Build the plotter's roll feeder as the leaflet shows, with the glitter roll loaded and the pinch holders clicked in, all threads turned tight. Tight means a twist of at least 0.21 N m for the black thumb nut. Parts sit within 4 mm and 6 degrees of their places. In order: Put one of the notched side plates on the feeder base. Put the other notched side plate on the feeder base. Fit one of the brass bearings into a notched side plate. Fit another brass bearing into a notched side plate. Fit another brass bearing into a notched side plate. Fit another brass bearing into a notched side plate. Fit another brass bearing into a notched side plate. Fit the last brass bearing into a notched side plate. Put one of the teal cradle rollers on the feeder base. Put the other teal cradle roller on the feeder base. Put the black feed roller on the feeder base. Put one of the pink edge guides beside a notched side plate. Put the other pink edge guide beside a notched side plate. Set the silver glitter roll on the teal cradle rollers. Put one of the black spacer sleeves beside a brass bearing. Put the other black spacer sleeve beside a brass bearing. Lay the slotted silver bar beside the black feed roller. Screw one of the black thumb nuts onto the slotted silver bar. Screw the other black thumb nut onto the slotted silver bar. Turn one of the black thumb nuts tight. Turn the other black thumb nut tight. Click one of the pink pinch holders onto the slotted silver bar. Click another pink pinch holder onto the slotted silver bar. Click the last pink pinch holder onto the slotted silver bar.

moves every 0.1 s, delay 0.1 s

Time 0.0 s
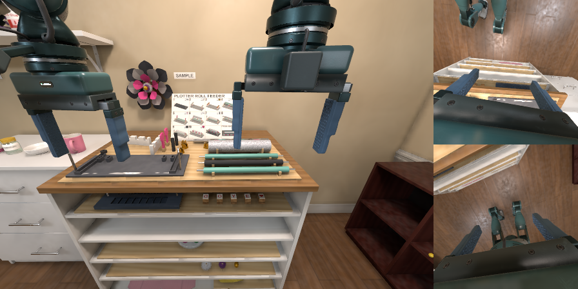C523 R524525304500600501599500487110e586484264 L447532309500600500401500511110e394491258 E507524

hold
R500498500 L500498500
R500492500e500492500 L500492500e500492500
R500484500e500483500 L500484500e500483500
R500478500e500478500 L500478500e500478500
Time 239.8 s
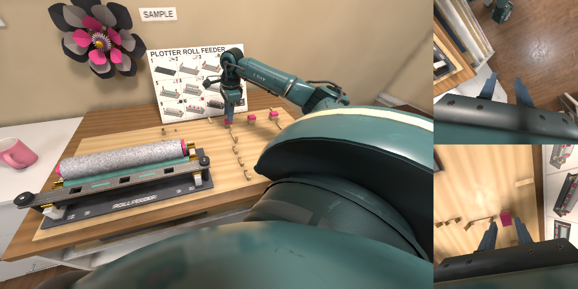C545 R512594386499600501475499597037e572554342 L390564225500600500458500409037e391532153 E455545

R500506500
R501513501500499500500
R501517501500498500500
R501515501
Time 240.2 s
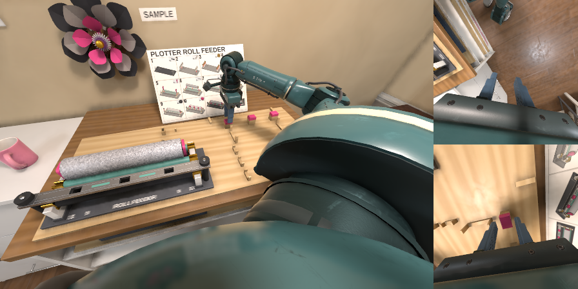C545 R512598386499600500475499597037e572555342 L390564225500600500458500409037e391532153 E455545

R500509500
hold
R500500500
R500500500501500500463
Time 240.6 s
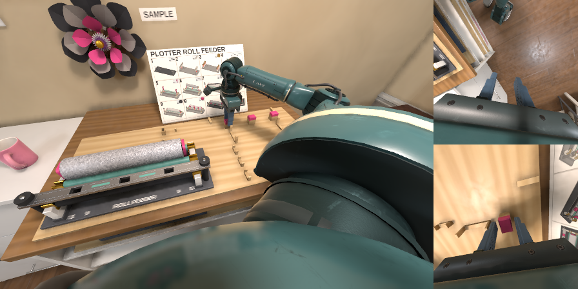C545 R512601387499600501474499597037e573556341 L390564225500600500458500409037e391532153 E455545

hold
hold
hold
hold
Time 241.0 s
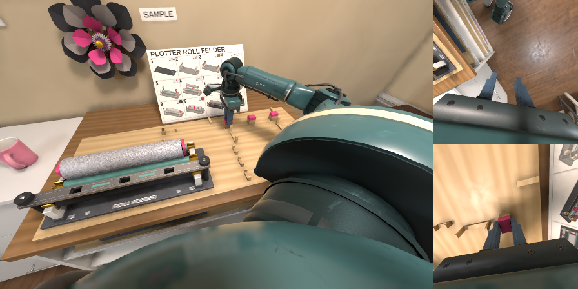C545 R512601387499600501474498596023e573556341 L390564225500600500458500409037e391532153 E455545

hold
R500494500
R500486500
R500473500
R500464500
R498457498499498499500
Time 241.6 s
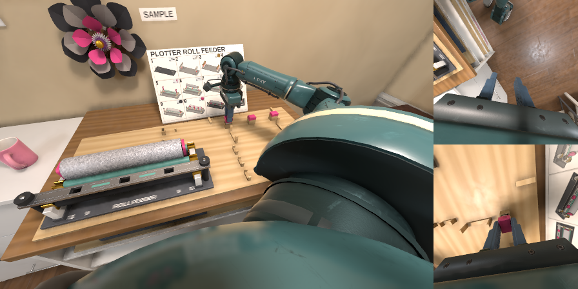C545 R512593386499600502474498596023e572553342 L390564225500600500458499409037e391532153 E455545

R493456494499494499500e489486508
R484456486500486500500e490480508
R475459477500477500500e486479509
R464468468499467500500e481480510
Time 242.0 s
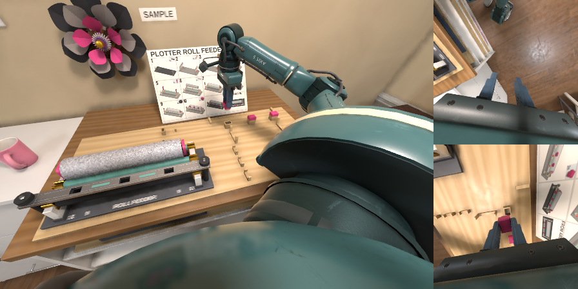C545 R509577384500600501464499593023e569549345 L390564225500600500458499409037e391532153 E455545

R457479462499461500500e478480510
R453490458499457500500e477482509
R453497457500457500500e474481508 Le500500500
R453500457499457501500e470481507 Le500500501
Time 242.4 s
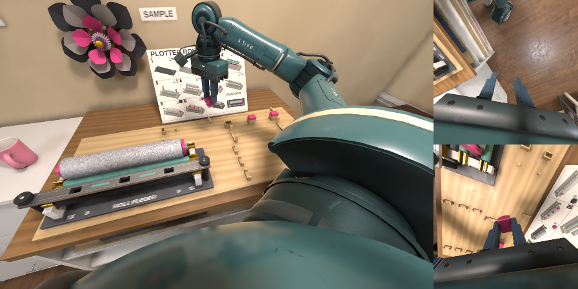C545 R492566368500600501421500561023e560540349 L390564225500600500458499409037e391532153 E455545

R453500457499457501500e466483506
R453501457499456501500e460488505
R452501457500456500500e455490503
R452501457500457500500e454487500
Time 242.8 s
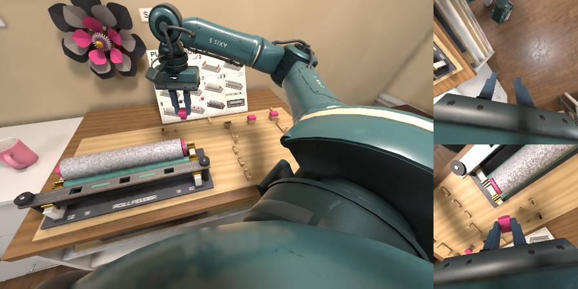C545 R472567349500600501400500501023e545533351 L390565225500600500458499409037e391532153 E455545

R453499457500457501500e451488496
R453499457499457501500e450494493
R453500458499456501500e448497489
R453500458500456501500 L500500500
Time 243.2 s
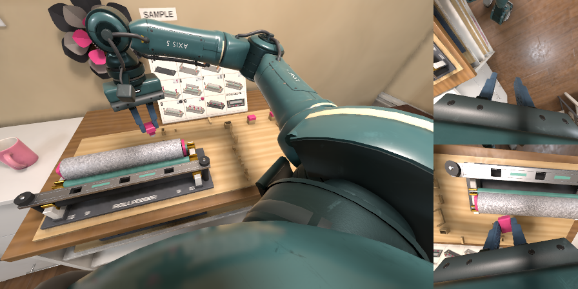C545 R452567331500600501420500440023e523529350 L390565225500600500458499409037e391532153 E455545

R453500457500456501500
R453501457500457501500
R454503458500458501500
R458512462500461500500
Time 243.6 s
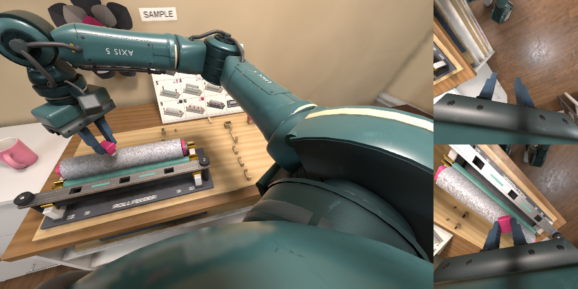C545 R430567310500600501480500402023e495528338 L390564225500600500458499409037e391532153 E455545

R464522468500467500500
R475524478500477501500
R485519487500486501500
R493511495500493501500
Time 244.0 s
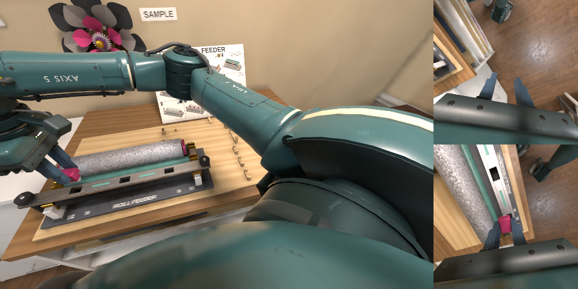C545 R417574298500600501520501402023e485531330 L390565225500600500458499409037e391532153 E455545

hold
hold
hold
hold
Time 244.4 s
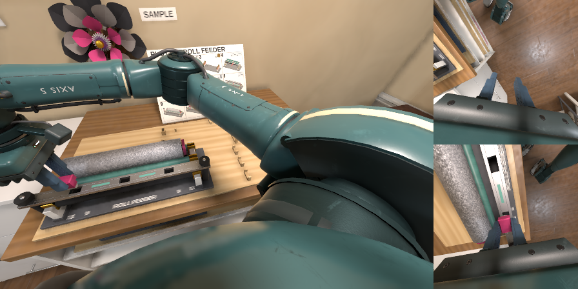C545 R415577297499600501527501404023e483532329 L390564225500600500458500409037e391532153 E455545

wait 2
R501502499
R502505499
R502507499
R501508500
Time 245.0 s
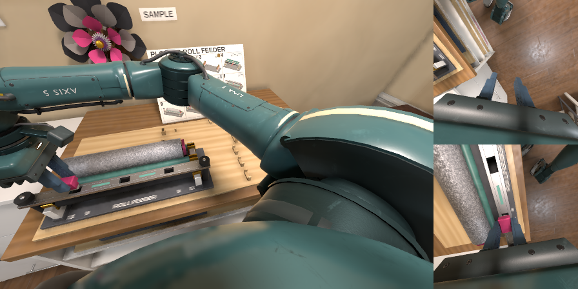C545 R416578297499600501526501404023e484533329 L390565225500600500458500409037e391532153 E455545

R500509500
R500510500
R500511500
R500513500
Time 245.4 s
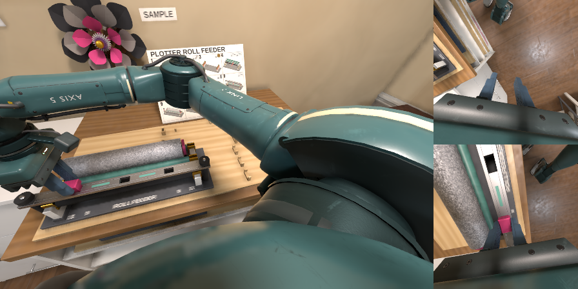C545 R416581297499600501526501404023e484534330 L390564225500600500458500409037e391532153 E455545

R500513500
R501513501
R501512501
hold
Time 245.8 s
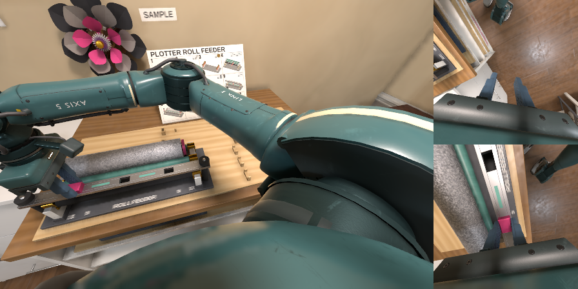C545 R416584297499600501526501404023e484536330 L390565225500600500458500409037e391532153 E455545

R500506500
R500503500
R500500500
R500498500
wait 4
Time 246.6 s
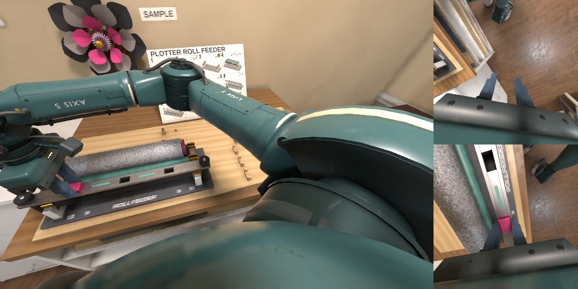C545 R416584297499600501526501404023e484536330 L390564225500600500458500409037e391532153 E455545

hold
R500498500500500500510
R500498500500500500509
R501499500
hold
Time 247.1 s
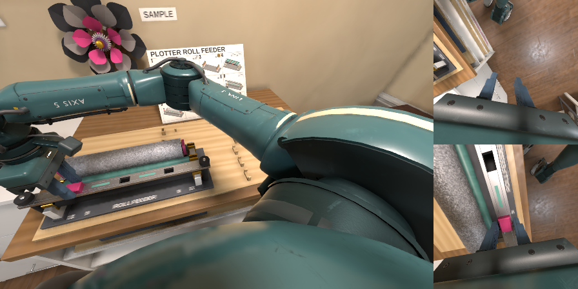C545 R416583297499600500526501404032e484536330 L390564225500600500458500409037e391532153 E455545

hold
hold
R500492500
R500482501
R503476503
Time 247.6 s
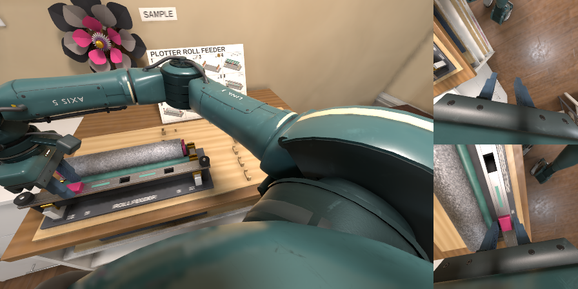C545 R416580297499600501526501404032e484534329 L390565225500600500458500409037e391532153 E455545

R508477506
R518485514
R528495522500500500504
R539500530
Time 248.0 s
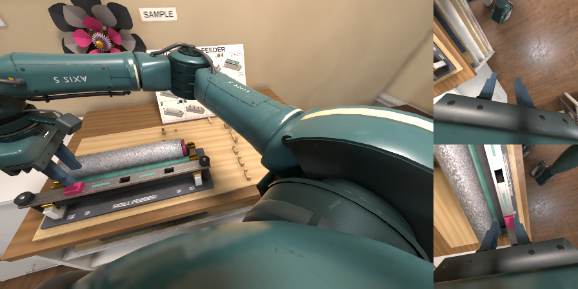C545 R421573301499600501526501404032e487531332 L390565225500600500458500409037e391532153 E455545

R546500535
R549500538
R549500539
R549501538
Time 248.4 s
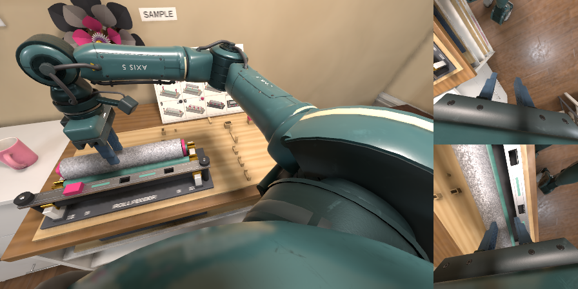C545 R441573316498600501526501404036e506532345 L390565225500600500458500409037e391532153 E455545

R550501538
R550500538
R549500539
R549500538
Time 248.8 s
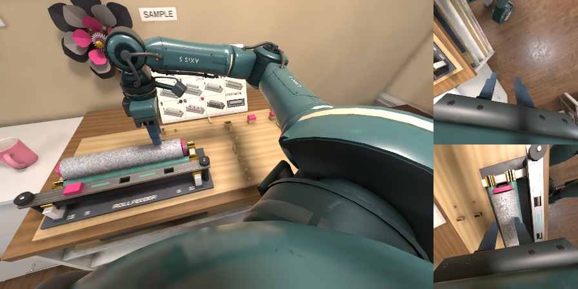C545 R462573333498600500526501404036e531534351 L390564225500600500458500409037e391532153 E455545

R549500538
R549500538500500499500
R549500539
R549500538e546498486
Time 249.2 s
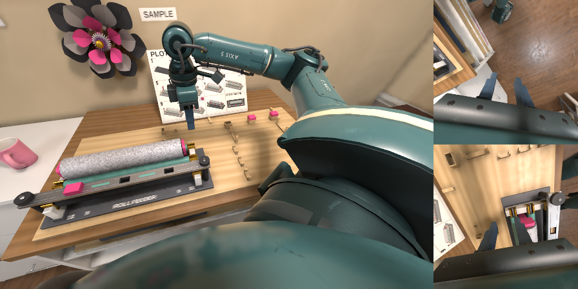C545 R485573351499600500526500404036e559537349 L390564225500600500458500409037e391532153 E455545

R549500538
R549499538
R549500538
R550505538
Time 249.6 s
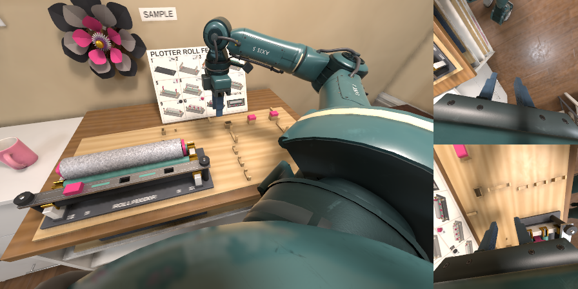C545 R504573366499600500526500404036e572536344 L390564225500600500458500409037e391532153 E455545

R549511538
R549521538
R549530537501500499500
R544535534
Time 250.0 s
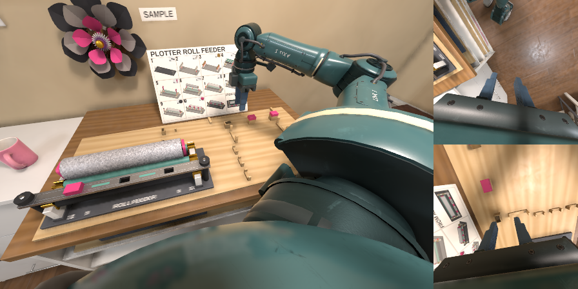C545 R525580382499600500526500404036e583537338 L390564225500600500458500409037e391532153 E455545

R537534529
R525526520501500500500
R515517512
R506508505
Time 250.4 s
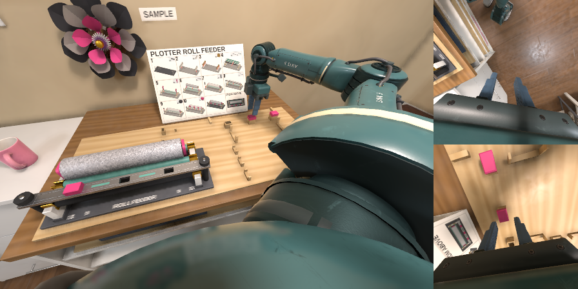C545 R539592393500600500526501404036e587538335 L390564225500600500458500409037e391532153 E455545

hold
R500500500
hold
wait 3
R498507501
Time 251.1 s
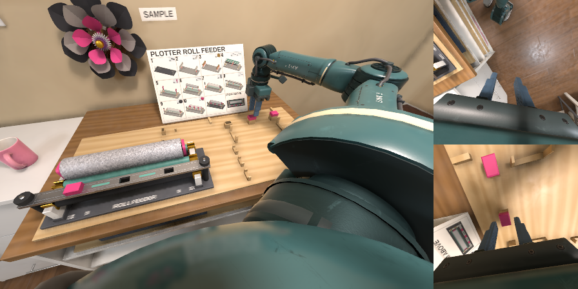C545 R540594394500600501526501404036e587539334 L390564225500600500458500409037e391532153 E455545

R498515501500500501500
R498518501
R499515501
R499509500
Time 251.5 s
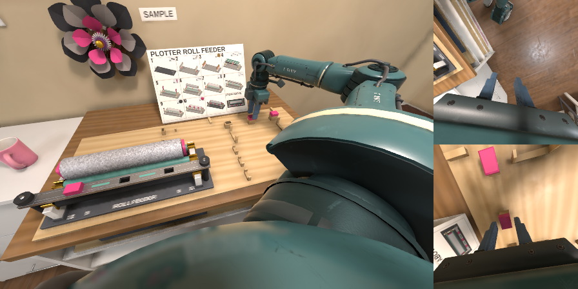C545 R539599394499600501526501404036e587539335 L390564225500600500458500409037e391532153 E455545

hold
hold
R501500500500500500464
hold
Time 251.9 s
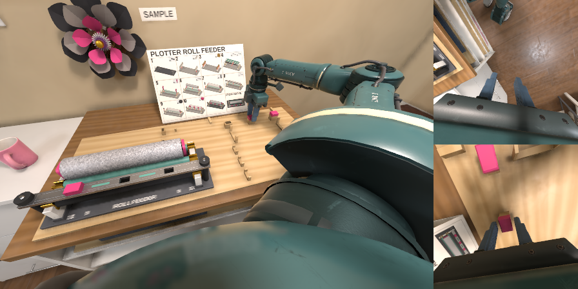C545 R539601394499600501526501404036e586539335 L390564225500600500458500409037e391532153 E455545

hold
hold
hold
hold
R500494500
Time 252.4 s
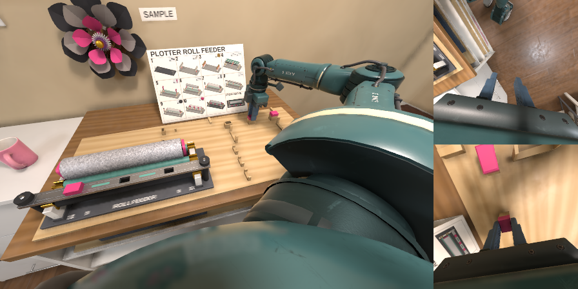C545 R539601394499600501526501404023e586539335 L390564225500600500458500409037e391532153 E455545

R500486500
R500474500
R499463500
R497457497
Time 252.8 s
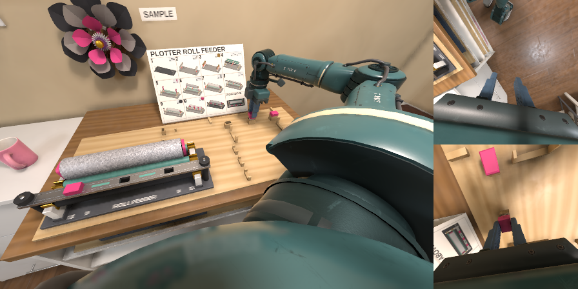C545 R539595394499600501526501404023e587539335 L390564225500600500458499409037e391532153 E455545

R493456494
R484456486
R475459478
R465468468
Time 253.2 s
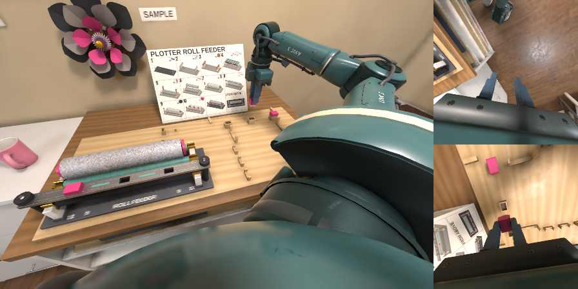C545 R536576391498600501526502404023e586537335 L390564225500600500458499409037e391532153 E455545

R457479461e487495509
R454490458e485495509
R452497457499500500500e482496510
R452501457e478497513
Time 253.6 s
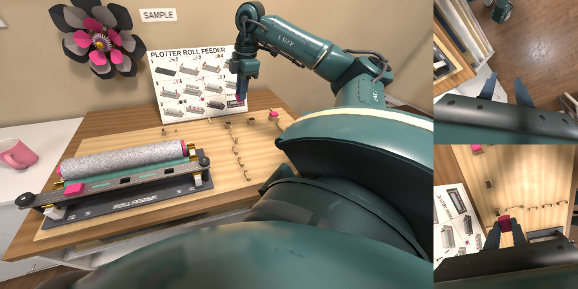C545 R519567376499600502526502404023e581537339 L390565225500600500458500409037e391532153 E455545

R452501457
R452501456499500500500
R452502456
R452501457
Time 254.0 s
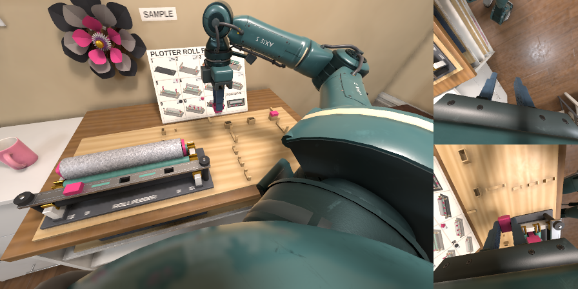C545 R499566357500600501526501403023e570535345 L390564225500600500458499409037e391532153 E455545

R453500457
R453500457
R452500457e446491507
R453500457
